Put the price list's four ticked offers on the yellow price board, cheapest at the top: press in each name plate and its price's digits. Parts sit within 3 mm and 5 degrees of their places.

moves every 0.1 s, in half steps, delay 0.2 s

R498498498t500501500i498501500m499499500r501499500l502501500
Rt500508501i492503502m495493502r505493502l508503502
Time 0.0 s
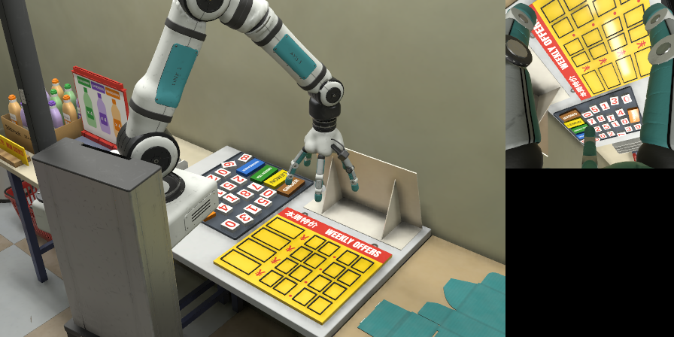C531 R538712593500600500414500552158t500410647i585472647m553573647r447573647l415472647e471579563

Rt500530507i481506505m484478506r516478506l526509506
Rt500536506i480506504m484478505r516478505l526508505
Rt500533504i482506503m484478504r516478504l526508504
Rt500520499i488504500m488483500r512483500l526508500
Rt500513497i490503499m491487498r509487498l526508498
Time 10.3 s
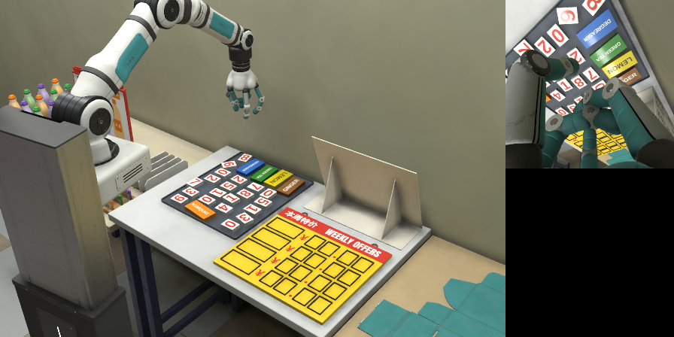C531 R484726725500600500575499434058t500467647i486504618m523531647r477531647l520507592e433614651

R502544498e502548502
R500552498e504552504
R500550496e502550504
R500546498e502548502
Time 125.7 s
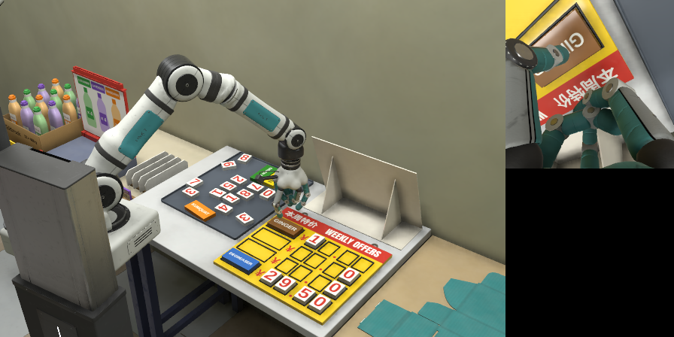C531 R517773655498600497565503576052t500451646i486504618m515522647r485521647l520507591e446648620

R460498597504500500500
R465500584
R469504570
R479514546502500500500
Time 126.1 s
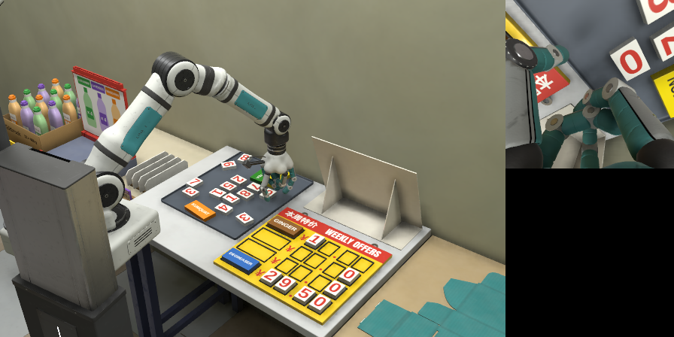C531 R507773680499600499564501577052t500451646i486504618m515522647r485521647l520507591e443650630

R487520528
R495514513
hold
hold
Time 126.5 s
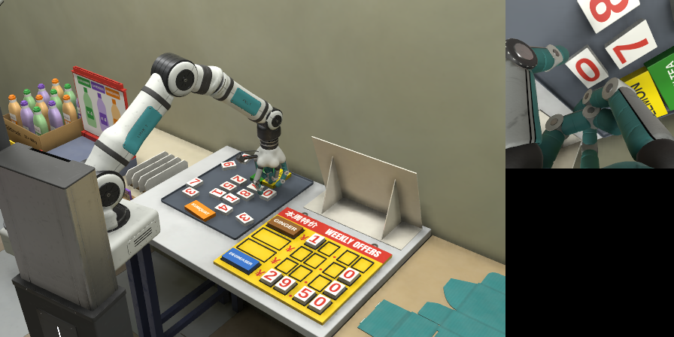C531 R504777687500600499564501577052t500451646i486504618m515522647r485521647l520507591e442653634

R498498496
hold
R500500498
R500510498500500498500
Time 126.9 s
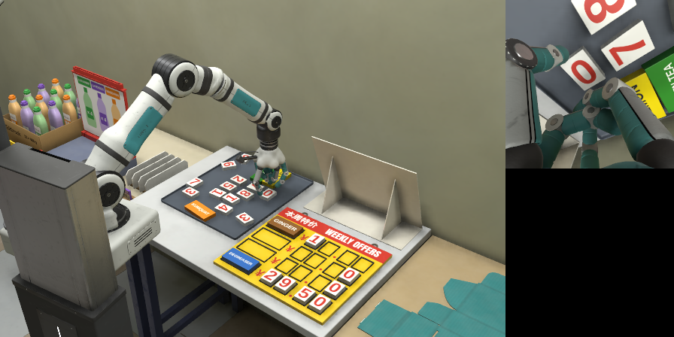C531 R504777687500600500564500577052t500451646i486504618m515522647r485521647l520507591e442653634

R500520496
R498524496
R500520496
R500512498
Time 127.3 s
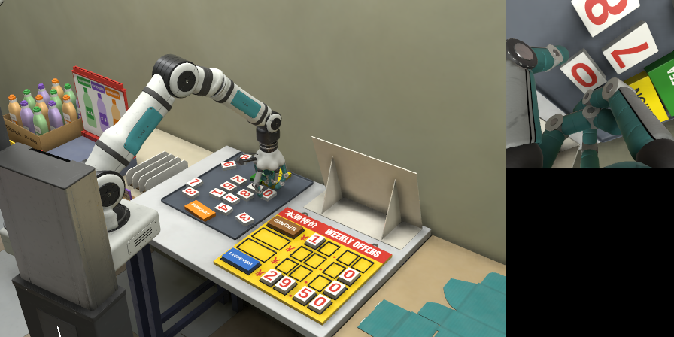C531 R504780687500600500564500577052t500451646i486504618m515522647r485521647l520507591e443655635

hold
hold
hold
Rt500504500m496495500r503495500
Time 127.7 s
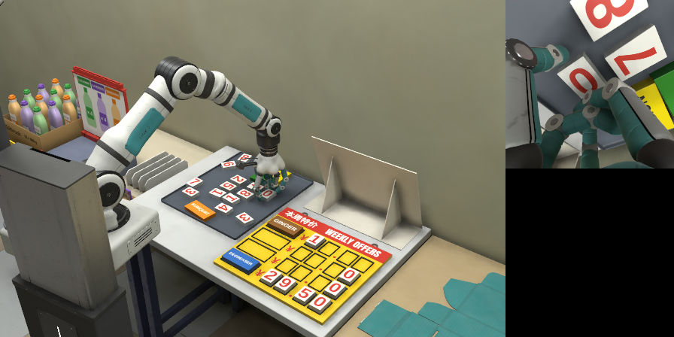C531 R504782687500600500564500577052t500451646i486504618m515522647r485521647l520507591e444656635

hold
Rm497495500
hold
Rt500503500m499497499r502497499
Rt500506499m498496498r503496498
Rt500508499m497494497r504495497
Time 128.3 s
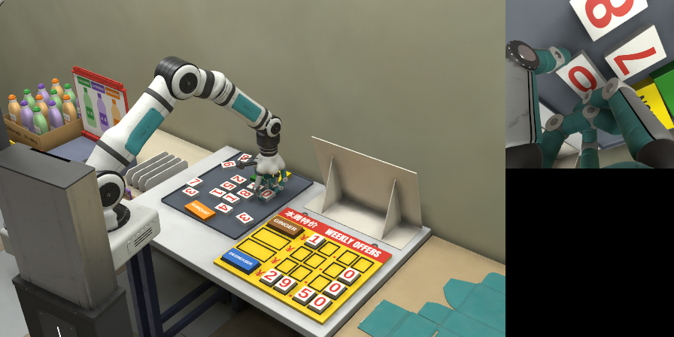C531 R504782687500600500564500577044t500454647i486504618m513518647r487517647l520507591e444656635

Rt500509498m497494497r504495497
Rt500510497m496493496r504494496
Rt500511496
hold
hold
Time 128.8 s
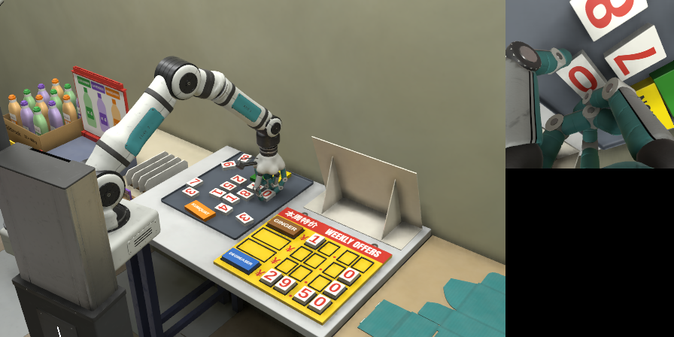C531 R504782687500600500564500577041t500456646i486504618m512517647r489517647l520507591e444656635

R501472494
R508448485t500499501m500499500r499499500
R528450459t500498502m500498500r499498501
R549470430m499497500r499497501
